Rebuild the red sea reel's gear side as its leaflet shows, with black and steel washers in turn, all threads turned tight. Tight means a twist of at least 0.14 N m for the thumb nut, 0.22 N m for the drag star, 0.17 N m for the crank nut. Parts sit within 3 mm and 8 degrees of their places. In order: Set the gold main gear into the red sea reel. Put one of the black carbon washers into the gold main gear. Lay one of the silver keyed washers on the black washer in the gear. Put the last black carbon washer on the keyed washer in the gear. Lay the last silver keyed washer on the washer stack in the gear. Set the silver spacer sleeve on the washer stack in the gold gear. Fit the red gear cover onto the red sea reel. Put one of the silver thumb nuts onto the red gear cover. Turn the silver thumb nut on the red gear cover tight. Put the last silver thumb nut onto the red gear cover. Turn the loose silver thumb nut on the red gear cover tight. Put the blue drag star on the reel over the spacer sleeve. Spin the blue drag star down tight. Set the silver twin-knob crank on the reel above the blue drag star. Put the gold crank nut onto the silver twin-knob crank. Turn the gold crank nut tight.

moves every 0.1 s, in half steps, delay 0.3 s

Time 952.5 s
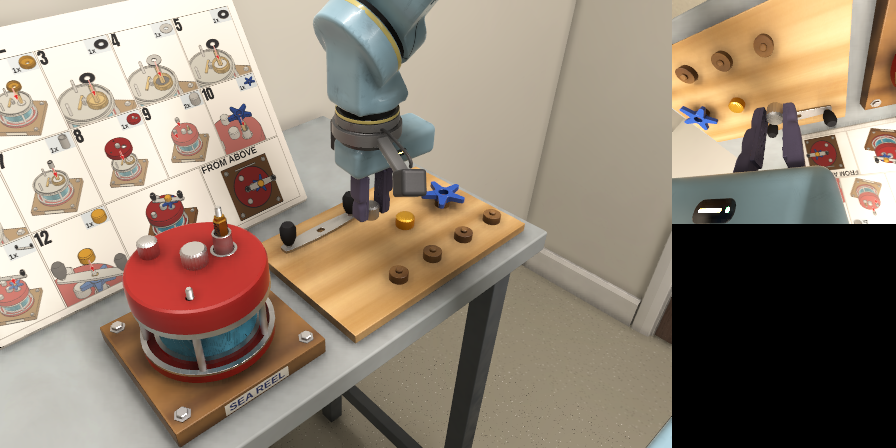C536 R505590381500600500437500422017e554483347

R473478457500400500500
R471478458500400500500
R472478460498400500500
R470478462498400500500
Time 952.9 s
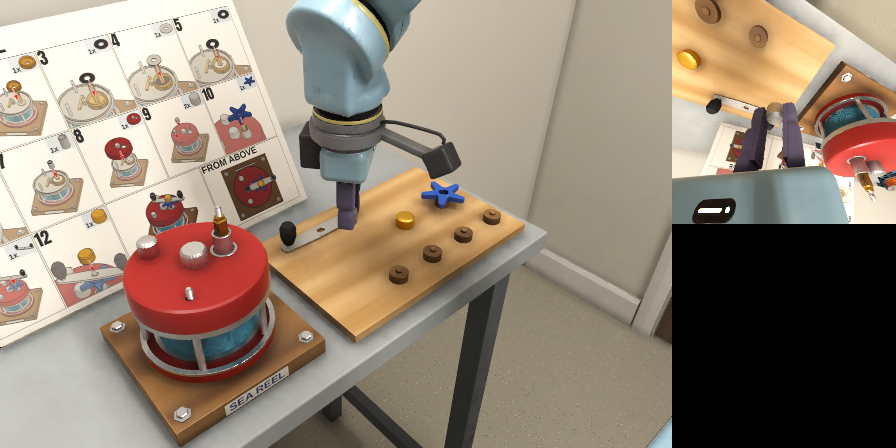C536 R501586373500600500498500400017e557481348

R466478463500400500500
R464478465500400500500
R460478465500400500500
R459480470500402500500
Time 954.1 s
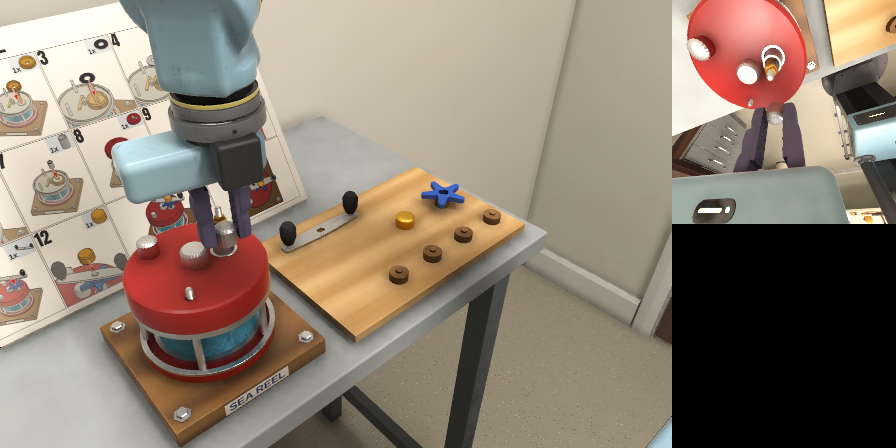C536 R475572350501600500577499564017e549489355

R491528493500476500500
R498518498
hold
hold
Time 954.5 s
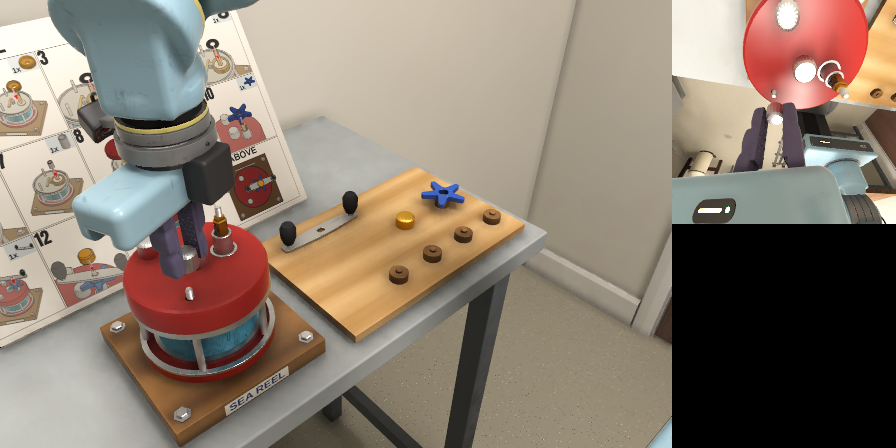C536 R469576347501600500540499592017e543495356

hold
hold
R500500500500498500500
R500504500
R500508500
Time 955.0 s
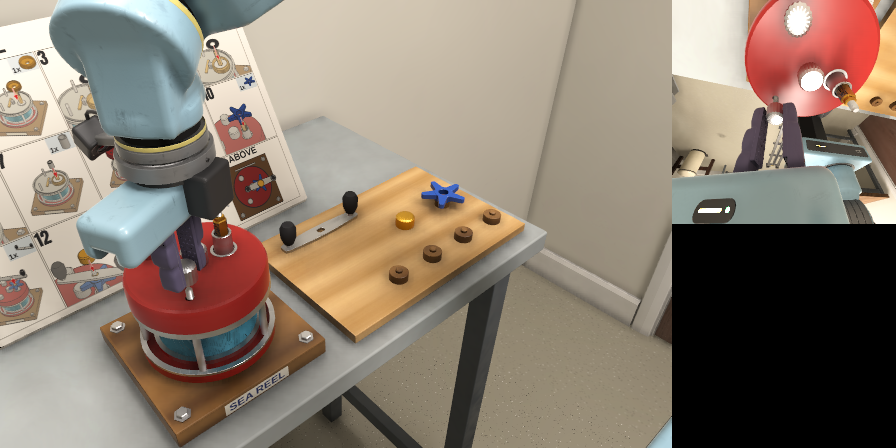C536 R469577347501600500539499592017e543495356

R500510500
R500510500
R500510500
R500510500
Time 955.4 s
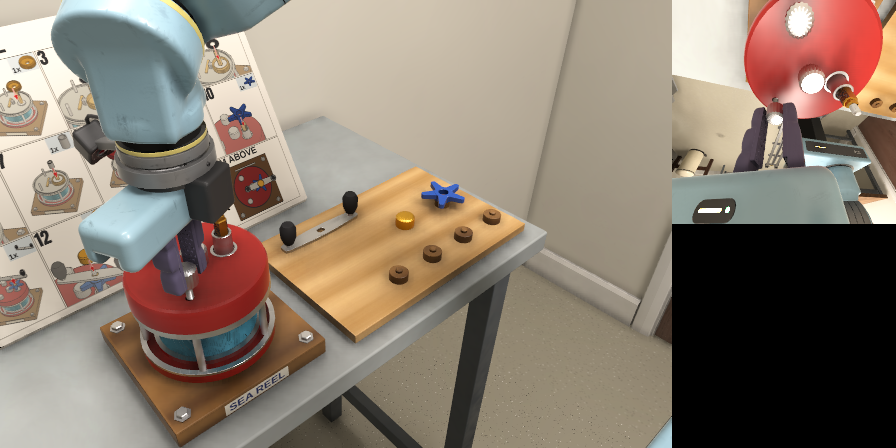C536 R469579347501600500538499593017e543495357

R500510500
R500512500
hold
R500500500
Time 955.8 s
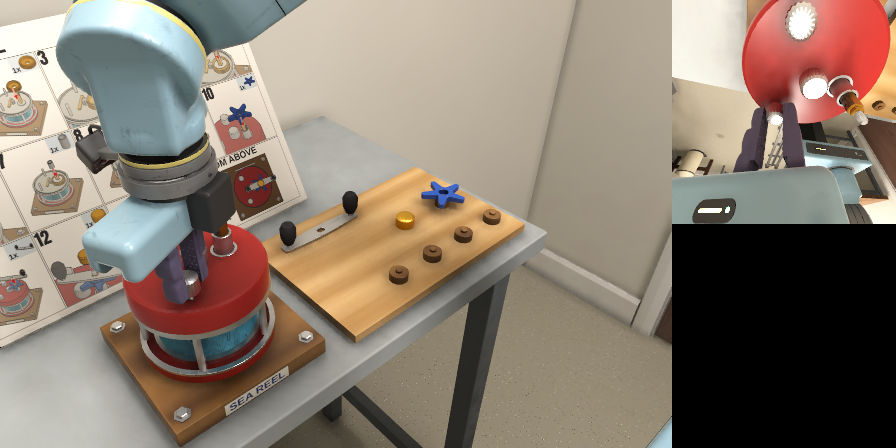C536 R469581346501600500538500593017e542496357

hold
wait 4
R502500500500524500500
R504500499500552500500
R506500497500576500500
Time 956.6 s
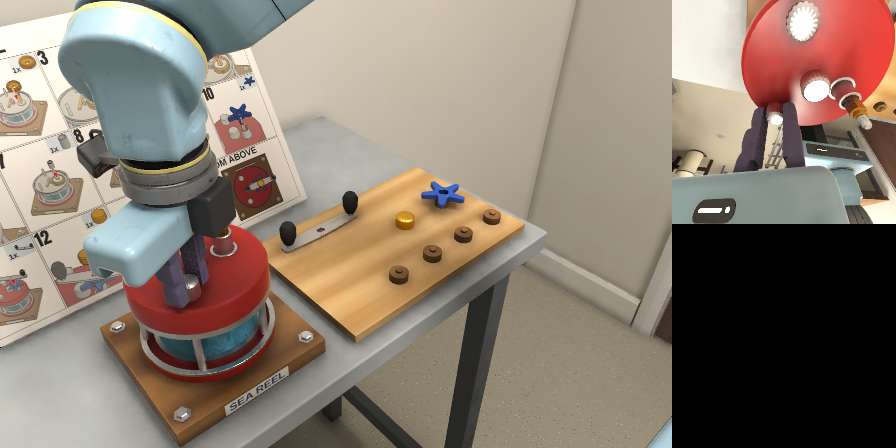C536 R469582346501600500538500593017e542496357

R505500495500594500500
R505500495500604500500
R505500493500610500500
R503500493500612500500
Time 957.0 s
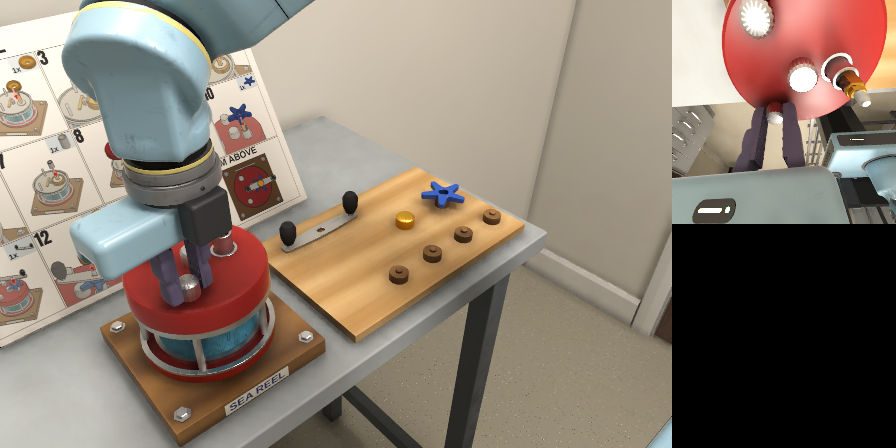C536 R470582346501600500580500561017e542494353

R501500494500610500500
R499500494500610500500
R499500494502610500500
R497500494502608500500
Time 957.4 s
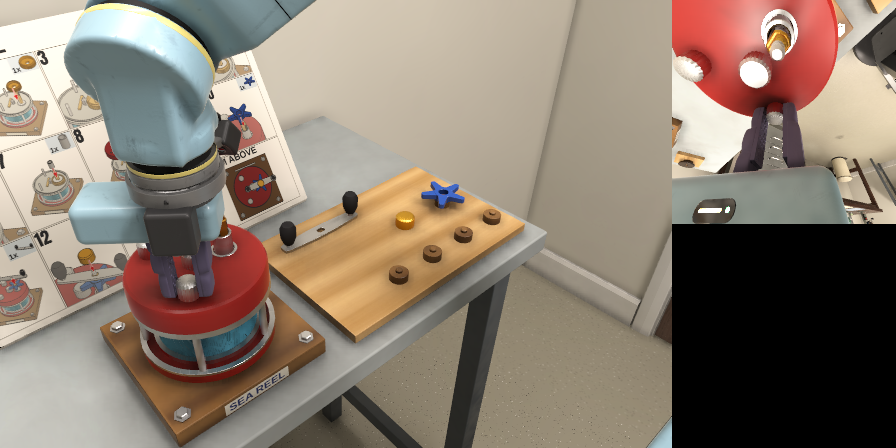C536 R471582344500600499599499483017e542492347

R495500495500610500500
R495500497500614500500
R494500499500612500500
R494500499500614500500
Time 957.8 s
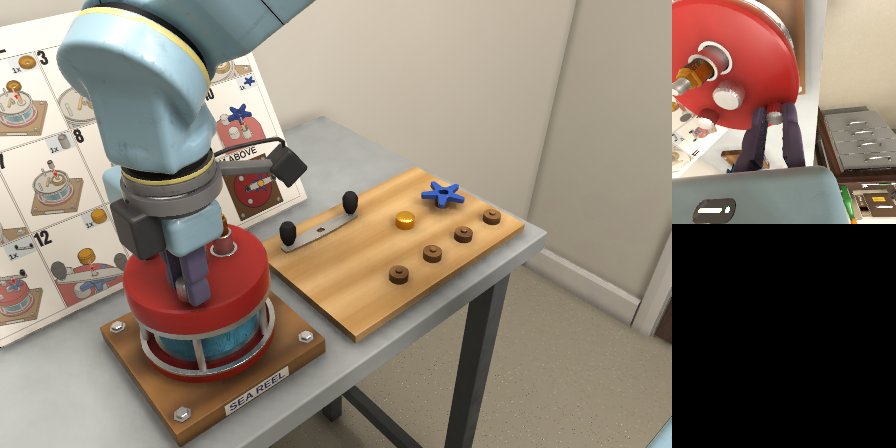C536 R470582343500600499554500416017e541491339

R494500501500616500500
R494500503500616498500e488508457
R495500505500616498500
R495500507500618500500
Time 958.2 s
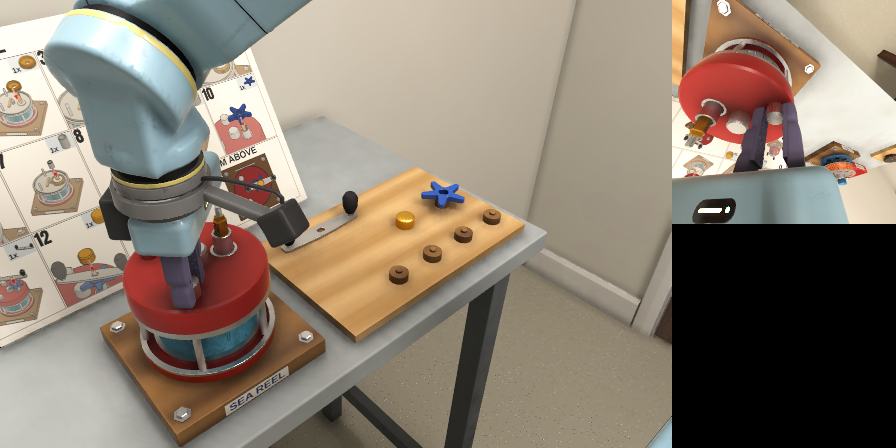C536 R468582342499600500471500404017e539491331

R497500507500616500500
R499500508500614500500
R499500508500614500500
R501500508500614500500
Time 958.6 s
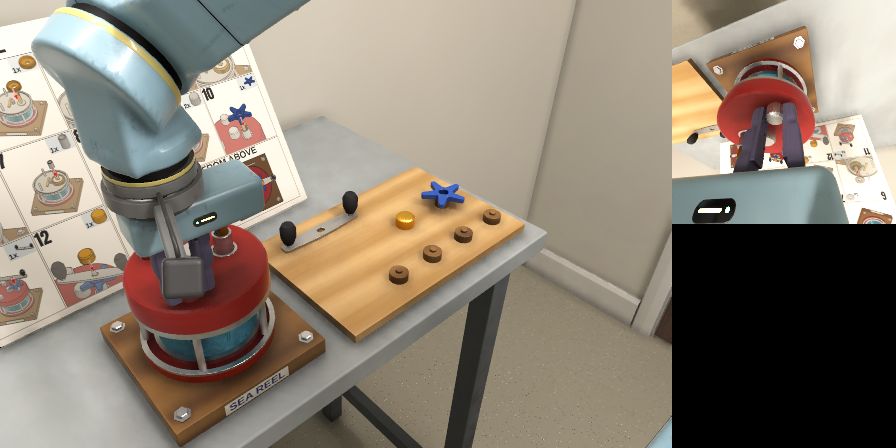C536 R466582344500600501408500460017e537494323

R503500508500616500500
R505500507500614500500
R507500507500616500500
R509500505500616500500
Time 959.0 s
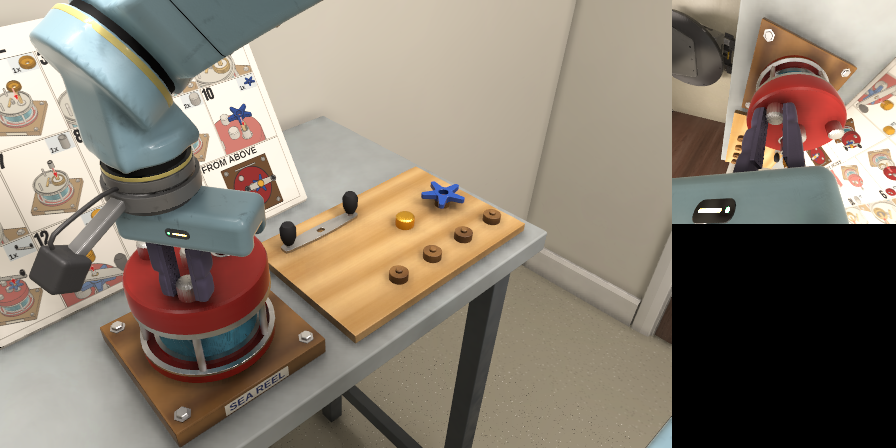C536 R466582346501600501410500544017e534497316

R509500503500614500500e491522455
R510500502500616500500
R510500500500614502500
R510500499500614502500
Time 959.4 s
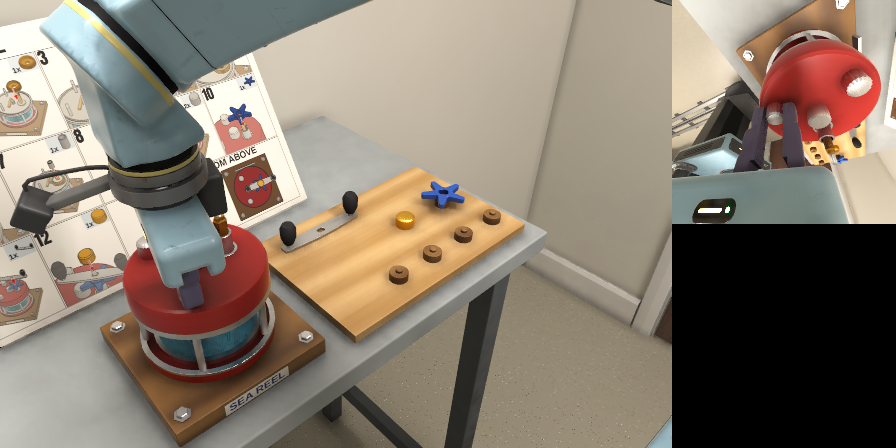C536 R468582347502600500476500597017e532501307

R510500497500614500500
R508500497500604500500e485542452
R506500497500580500500e480556446
R504500497502552500500e481554456
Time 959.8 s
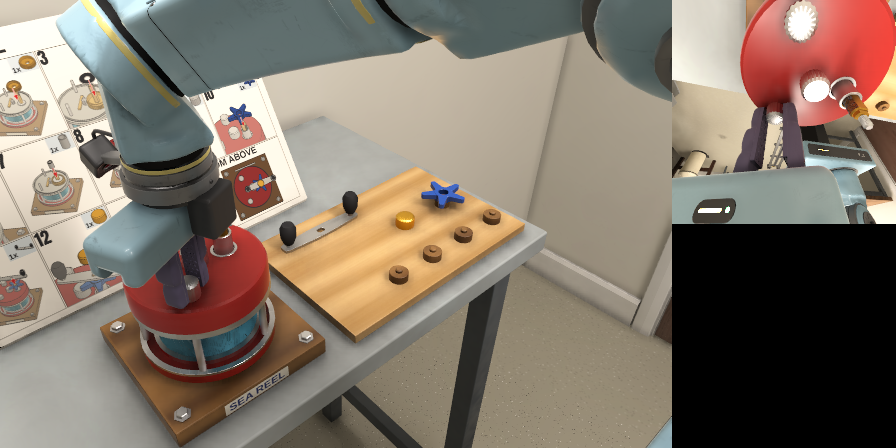C536 R470582347501600500559500581017e530506298

R502500498502524500500
hold
hold
R504500501500500498510e497506496
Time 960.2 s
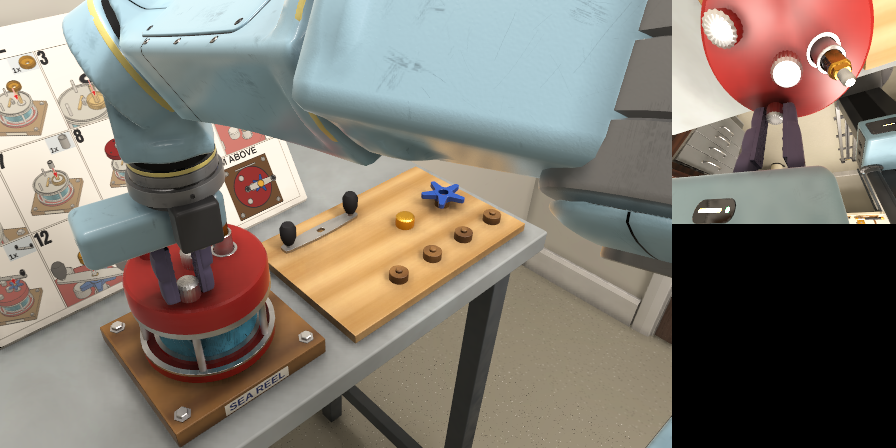C536 R470582346501600500587499549017e527516289

R507500505500496500500e497508494
R507500505500476500500
R501502506502452500500
R495500507502424500500
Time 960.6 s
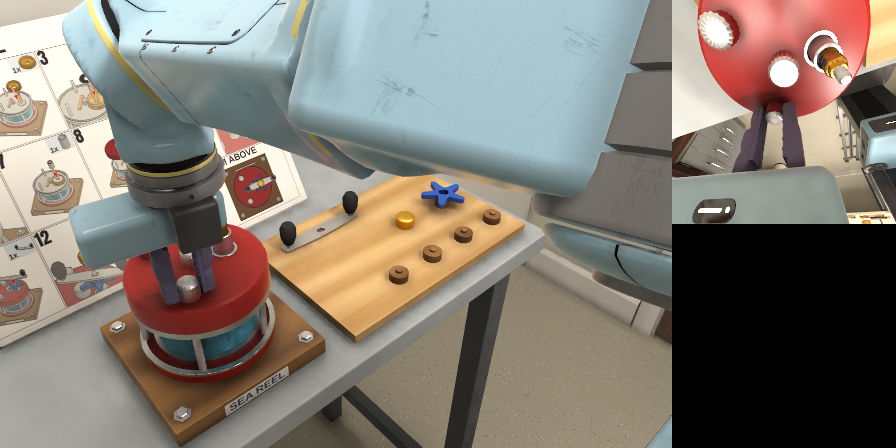C536 R471582347501600500587500549027e527517289

R491500507500402500500
R489500506500394500500
R486500504500392500500
R488498500500392498500
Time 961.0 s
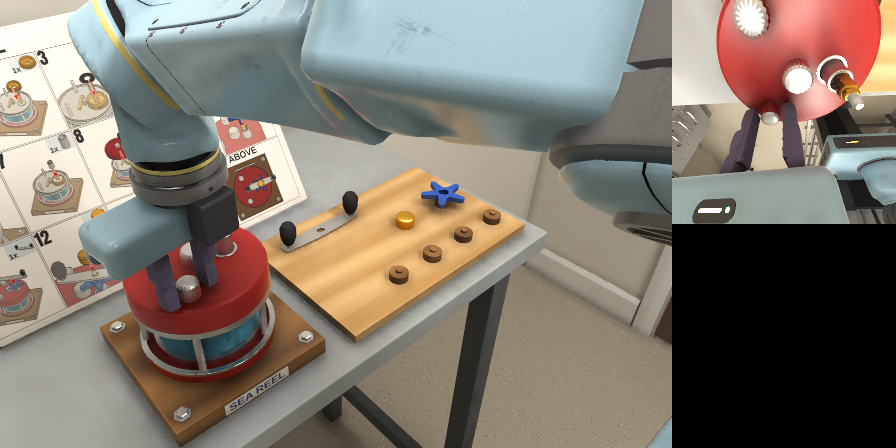C536 R470582348501600501550499587028e529511294

R488498498500390498500
R487500496500392500500
R489500494500390500500
R491500491500392500500
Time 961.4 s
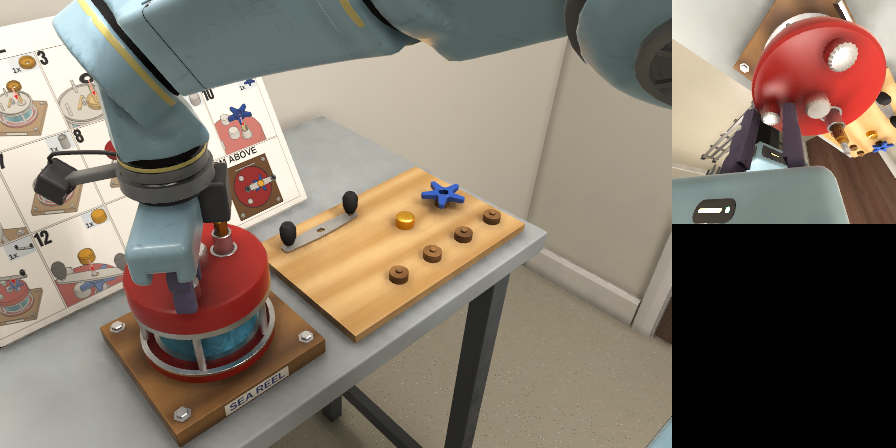C536 R468582348501600501471500596028e530504303

R492500489500390500500
R496500488500392498500e508486527
R498500488500392498500e508488525
R500500486500390500500
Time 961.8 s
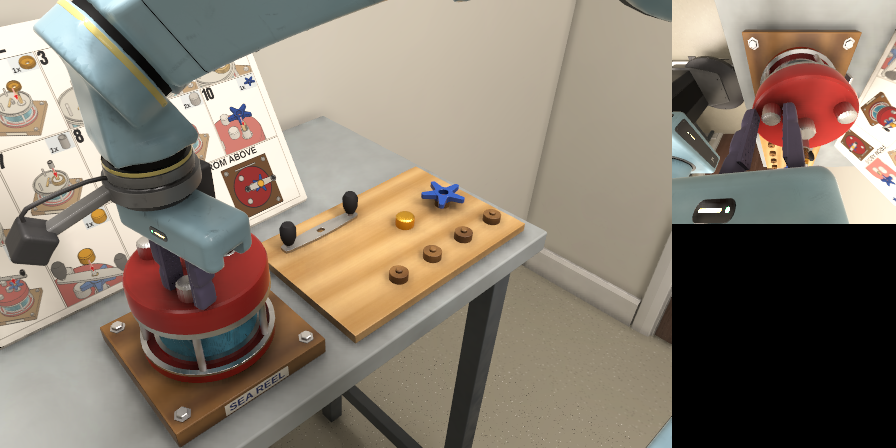C536 R465582346500600501410500543028e533499311

R504498487500392500500
R506500489500392500500
R507500491500392500500
R511500492500390498500
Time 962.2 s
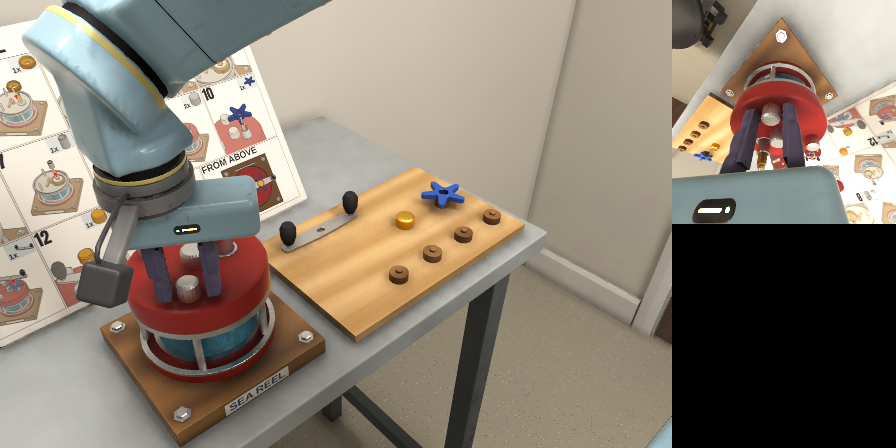C536 R466582343500600500407500463028e535496318

R511500494500390500500
R512500496500392500500
R514500500500392500500
R512500502500392500500
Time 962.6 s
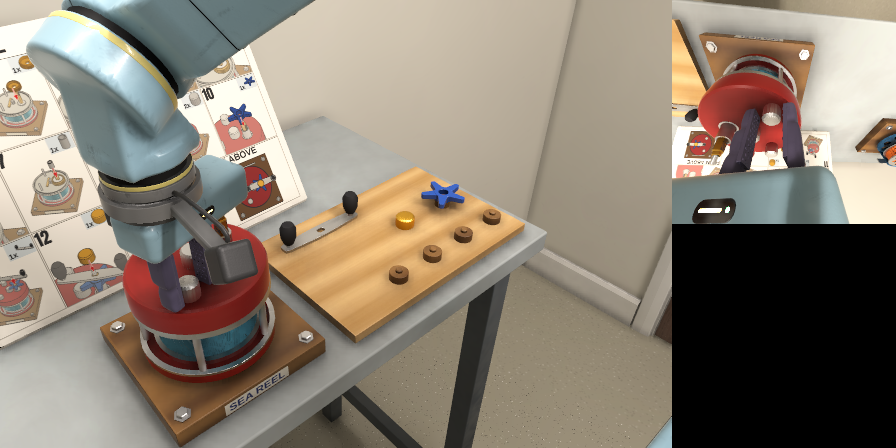C536 R467582341500600500464500407028e538493325

R513500504500390500500
R511500506500392500500e510494529
R509500509500394500500
R507500509500392500500
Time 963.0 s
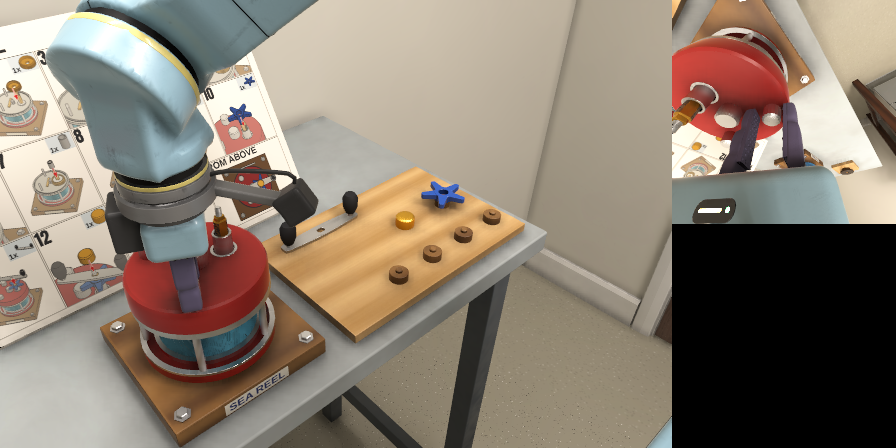C536 R470582342501600500544500410028e540491333

R506500511500390500500
R502500512500390500500
R500500512500392500500
R498500514500392500500
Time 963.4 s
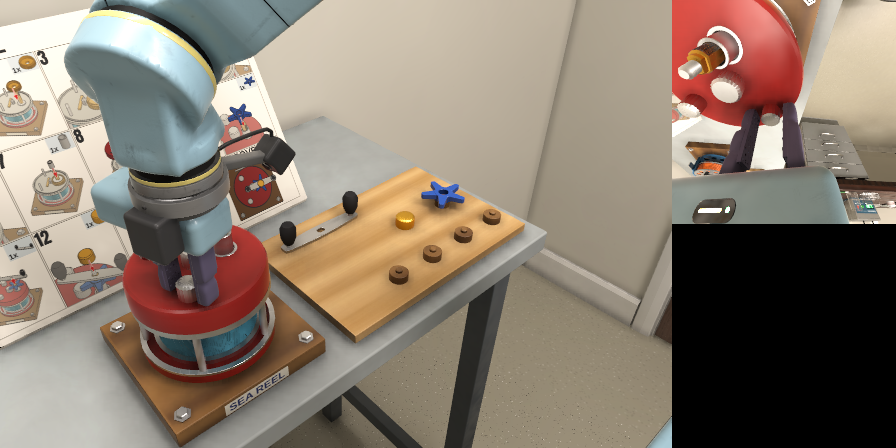C536 R472582344501600500596499471028e542490340

R496500513500390500500
R492500511500392500500
R491500507500396500500
R493500505500416500500
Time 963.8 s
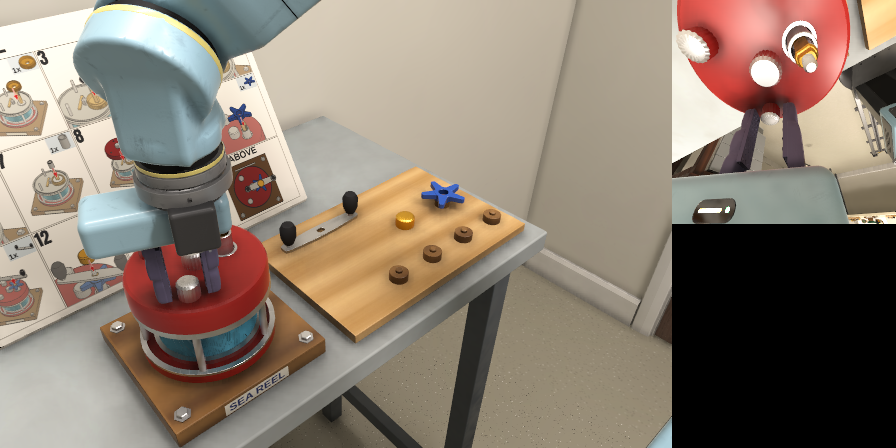C536 R471582346500600500586499551028e543492349

R494500503500440500500
R496500503500466500500
hold
hold
